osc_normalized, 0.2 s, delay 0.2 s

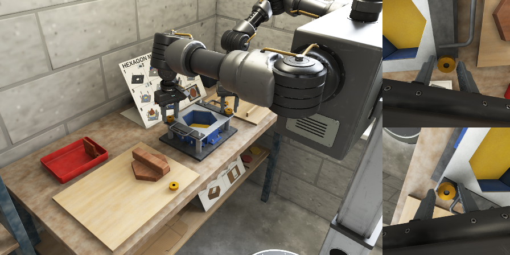R 479 -127 118, 0 0 -100, 70 71 0, 43. L 614 83 119, 0 0 -100, 26 97 0, 43. Camera -144 808 786, 55 -62 -57, -74 -67 1

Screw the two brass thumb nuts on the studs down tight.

[0.000, -0.001, 0.002, 0.001, -0.004, 0.193, 0.21, -0.001, 0.002, 0.002, 0.005, 0.004, 0.203, 0.22]
